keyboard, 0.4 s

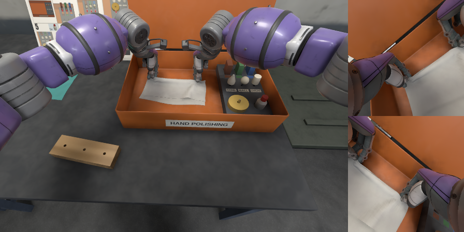R 90 416 486, 0 98 -18, -5 18 98, 0, tips 16 36 123, 23 45 124, 6 42 123, -10 43 55. L -83 415 492, -1 98 -18, -12 -18 -98, 0, tips 14 -49 120, 25 -54 126, 4 -32 116, -10 -43 56. Base. Head 0 54. Camera 444, 0 81 59, 100 0 0

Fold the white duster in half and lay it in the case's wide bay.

R> f1 w1 L> f1 w1
